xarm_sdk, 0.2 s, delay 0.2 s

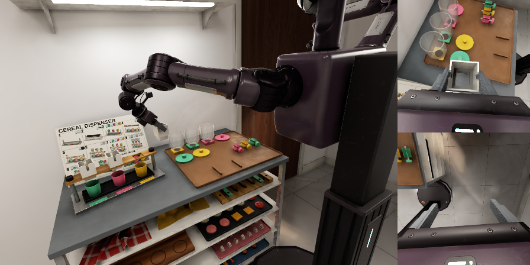R 361 -467 1211, 0 0 -100, 7 -100 0, 110. L 564 414 1037, 11 -63 -77, -98 -18 0, 56. Base. Camera -354 648 1355, 84 -40 -36, -46 -89 -8
right.set_servo_cartesian([361.2, -466.7, 1211.0, 179.9, -0.1, 3.9])
right.set_gripper_position(850)
left.set_servo_cartesian([563.9, 413.8, 1037.3, 179.9, -40.1, -79.8])
left.set_gripper_position(429)
base.move(0.0, 0.0, 0.0)

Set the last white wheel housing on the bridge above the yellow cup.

right.set_servo_cartesian([361.1, -466.5, 1210.9, 179.9, -0.1, 3.9])
left.set_servo_cartesian([564.0, 413.9, 1037.7, 179.9, -40.1, -79.9])
left.set_gripper_position(376)
base.move(0.1, 94.4, 0.0)
